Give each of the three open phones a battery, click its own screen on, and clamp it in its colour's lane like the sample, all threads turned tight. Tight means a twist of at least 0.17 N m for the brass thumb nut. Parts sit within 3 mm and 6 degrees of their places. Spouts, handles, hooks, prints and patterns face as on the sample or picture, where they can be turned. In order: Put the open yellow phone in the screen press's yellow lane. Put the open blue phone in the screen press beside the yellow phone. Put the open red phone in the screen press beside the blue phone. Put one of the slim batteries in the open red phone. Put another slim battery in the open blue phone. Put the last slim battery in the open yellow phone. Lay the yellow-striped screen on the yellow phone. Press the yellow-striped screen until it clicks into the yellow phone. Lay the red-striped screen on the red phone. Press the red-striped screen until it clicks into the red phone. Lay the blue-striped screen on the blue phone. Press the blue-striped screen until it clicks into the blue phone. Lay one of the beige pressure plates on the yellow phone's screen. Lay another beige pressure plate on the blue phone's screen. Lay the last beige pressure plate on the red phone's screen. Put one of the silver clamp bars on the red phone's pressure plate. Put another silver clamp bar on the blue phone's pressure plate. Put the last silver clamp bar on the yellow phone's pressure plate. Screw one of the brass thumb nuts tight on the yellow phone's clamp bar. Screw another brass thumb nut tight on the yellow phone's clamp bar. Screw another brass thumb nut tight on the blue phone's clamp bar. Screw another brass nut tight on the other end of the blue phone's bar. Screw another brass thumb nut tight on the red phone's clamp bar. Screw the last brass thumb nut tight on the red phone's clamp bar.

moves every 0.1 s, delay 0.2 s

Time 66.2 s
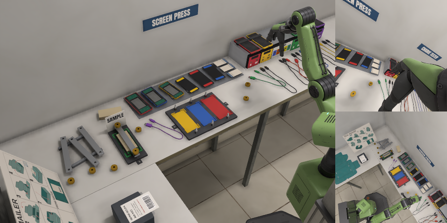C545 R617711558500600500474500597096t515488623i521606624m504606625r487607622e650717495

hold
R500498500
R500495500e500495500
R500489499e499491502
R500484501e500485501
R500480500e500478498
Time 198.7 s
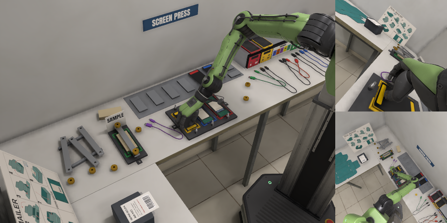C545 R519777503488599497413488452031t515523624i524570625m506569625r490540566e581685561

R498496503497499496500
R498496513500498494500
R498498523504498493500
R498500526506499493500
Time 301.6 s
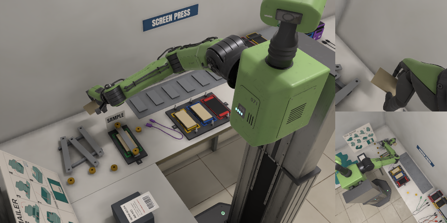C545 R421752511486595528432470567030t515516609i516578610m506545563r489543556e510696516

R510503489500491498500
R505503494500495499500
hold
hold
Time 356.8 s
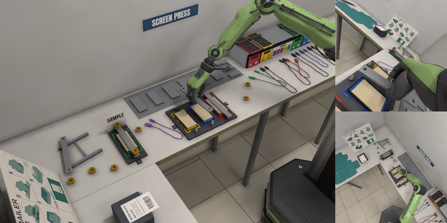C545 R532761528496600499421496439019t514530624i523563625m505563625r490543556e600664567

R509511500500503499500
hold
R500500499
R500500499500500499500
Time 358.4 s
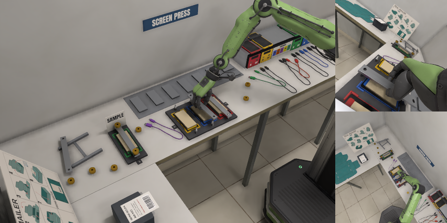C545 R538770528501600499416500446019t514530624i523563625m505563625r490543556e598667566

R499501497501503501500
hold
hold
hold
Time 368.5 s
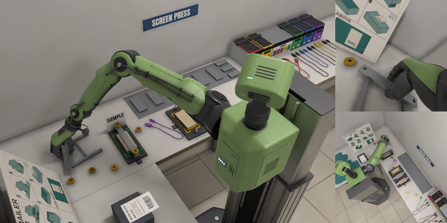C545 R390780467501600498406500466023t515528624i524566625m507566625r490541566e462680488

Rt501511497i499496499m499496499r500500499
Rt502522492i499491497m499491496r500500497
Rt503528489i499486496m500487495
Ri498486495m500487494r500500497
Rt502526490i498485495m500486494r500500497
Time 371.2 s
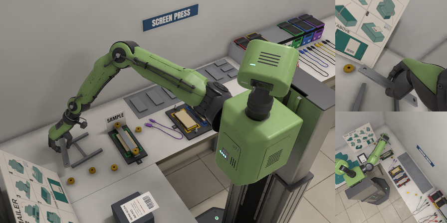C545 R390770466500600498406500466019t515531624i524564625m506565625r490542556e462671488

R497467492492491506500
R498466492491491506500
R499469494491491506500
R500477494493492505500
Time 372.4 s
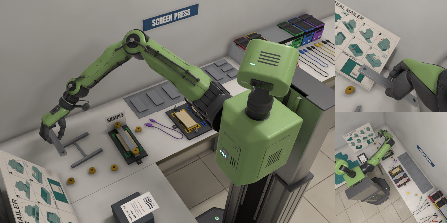C545 R388749460488597479417478448019t515531624i524564625m506565625r490542556e472670501

B481500500
B472500500
B465500500
B459500500
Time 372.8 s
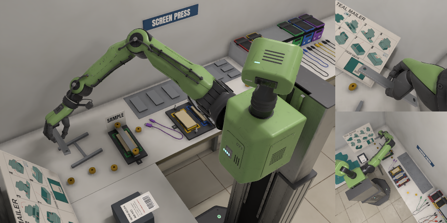C545 R392749463488597479417479448019t515531624i524564625m506565625r490542556e476670504

B453500499
B447500499
B442500499
B437500500
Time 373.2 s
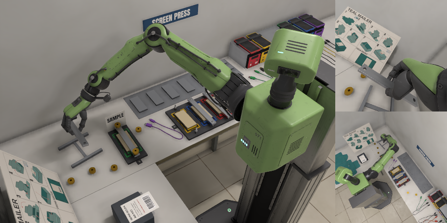C545 R406749471488597479417479448019t515531624i524564625m506565625r490542556e491670513

B434500500
R500499500 B432500500
B431500499
B430500499
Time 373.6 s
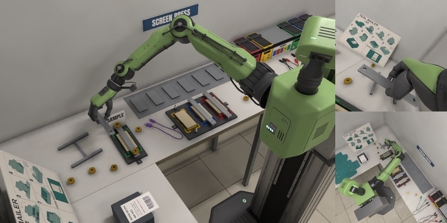C545 R430749486488597479417478448019t515531624i524564625m506565625r490542556e514670527

B430500499
B431500499
B433500499
B436500500
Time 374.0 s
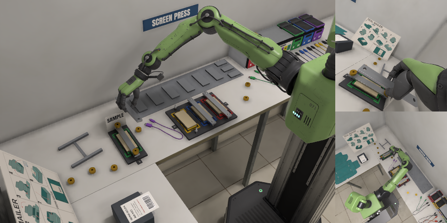C545 R459749505488597479417478448019t515531624i524564625m506565625r490542556e540670544

B440500500
B444500500
B450500500
B456500500
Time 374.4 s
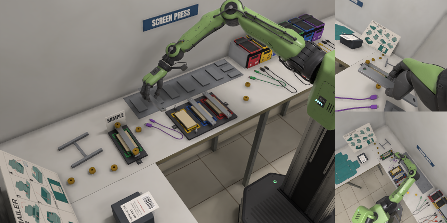C545 R483749520488597479417478448019t515531624i524564625m506564625r490542556e565670559

B463500499
B470500499
B478500500
B485500500
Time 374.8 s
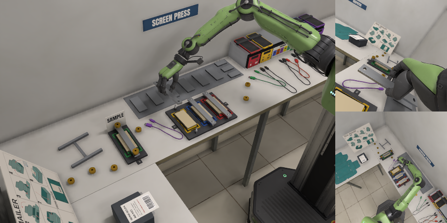C545 R499749530488597479417478449019t515531624i524564625m506564625r490542556e582670569

B493500500
hold
hold
hold
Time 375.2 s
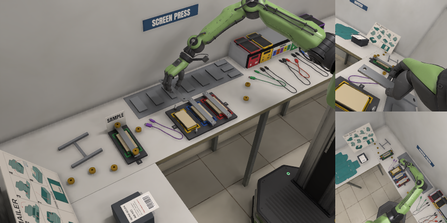C545 R504749533488597479417478449019t515531624i524564625m506564625r490542556e588670573

hold
hold
hold
hold
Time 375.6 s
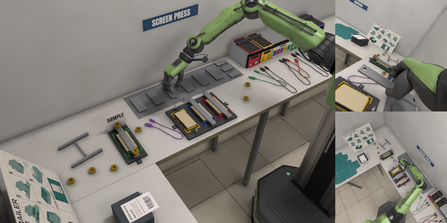C545 R503749532488597479417478449019t515531624i524564625m506564625r490542556e588670573

R504505493502499498500
R509511486504498497500
R514520479507499495500i497485495r499501499
R519528476508501494500
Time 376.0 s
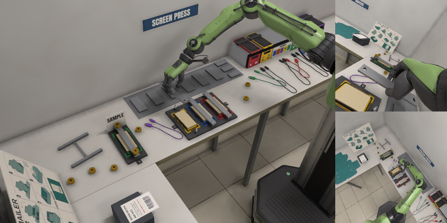C545 R505750530490598481417481447019t515531624i524564625m506565625r490542556e587669572

R523532475508503494500
R524530477507503495500
R520523482506503496500
R515516487504502498500
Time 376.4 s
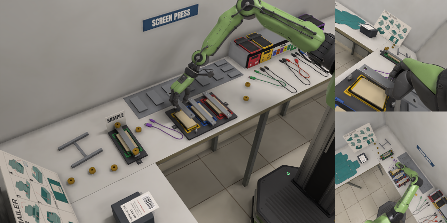C545 R512761522497600491415493447019t515531624i523564625m506564625r489543555e581666563

R509508493502501499500
R503502498
hold
hold
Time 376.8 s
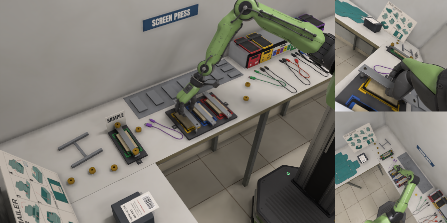C545 R519769516501600497414499450019t515531624i523564625m506564625r489543555e577665556

R500500500
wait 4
R500500500
hold
hold
R499497499500499500500
R498494497500497500500
R498495497
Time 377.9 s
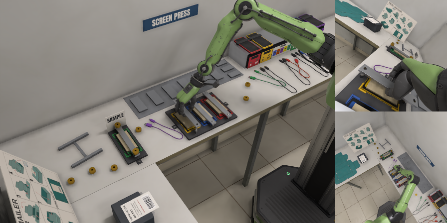C545 R519769516501600497414500450019t515531624i523564625m506564625r489543555e577665556

Rt502525491
R500499500
hold
hold
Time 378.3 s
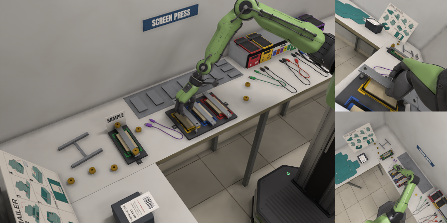C545 R518768515501600497415500447019t515531624i523564625m506564625r489543555e577664556

hold
R500502500
R500508500e500508500
R500514500e500514500
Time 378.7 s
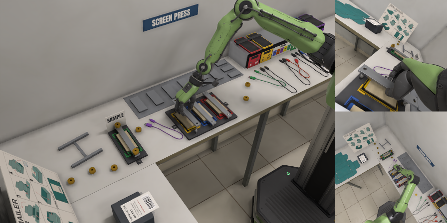C545 R518768515501600497415499447019t515530624i523564625m506564625r489543555e577664556

R500515499e500516500
R500510499e500511500
hold
hold
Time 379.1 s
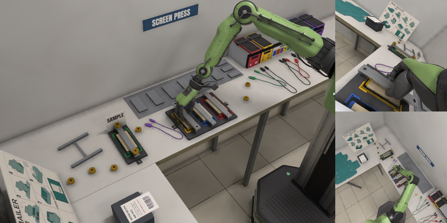C545 R518773516501600497415500448019t515530624i523564625m506564625r489543555e577669556

hold
hold
hold
R499500499
R499500499501500499500
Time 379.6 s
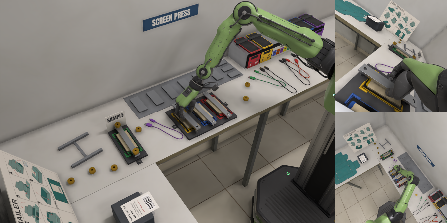C545 R518774515501600497415499448019t515530624i523564625m506564625r489543555e577670556

R499501499
R500502500
hold
R500500500500500500500
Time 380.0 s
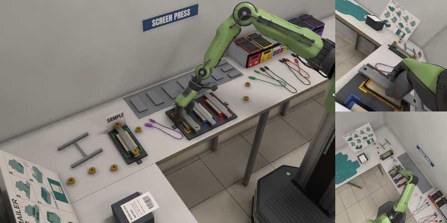C545 R518774515502600498415501448019t515530624i523564625m506564625r489543555e577670554

hold
hold
R500501499
R500504500
R500505500
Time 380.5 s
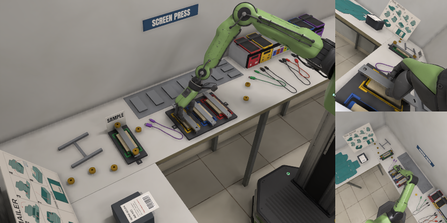C545 R518774515502600498415501448019t515530624i523564625m506564625r489543555e576670554

hold
hold
hold
hold
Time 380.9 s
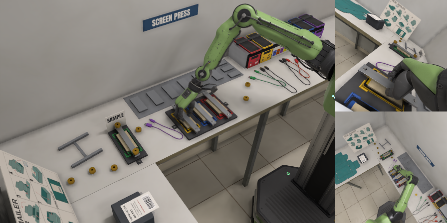C545 R518776515502600498415501448019t515530624i523564625m506564625r489543555e576672554

R501500500t501514496i500493498m500493497
Rt500499500i500499500m500499500
Rt500498500i500502500m500501500
Rt500498500i499503500m500503500
Rt500497500i500504500m500504500
Ri500503500m500504500
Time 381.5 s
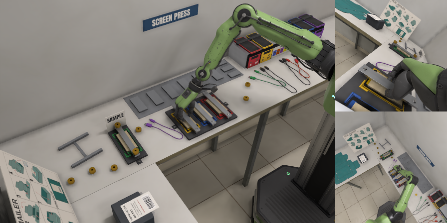C545 R518776515502600498415501448022t515528625i523565625m506564625r489543555e577672554

R500499500i500501500m500502500
R500496500e500496500
R500490500t500499500r500499502e500490500
R501484500i501500500r500499505e500484500
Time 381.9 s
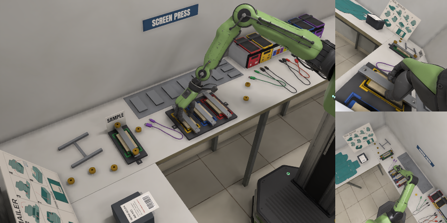C545 R518776515502600498415501448028t515525625i523568625m506569625r489543555e577672554

R501478500i501501500e501480501
R501473500r501499505e502478503
R501472500r501499505e502478504
R501475500e501478502
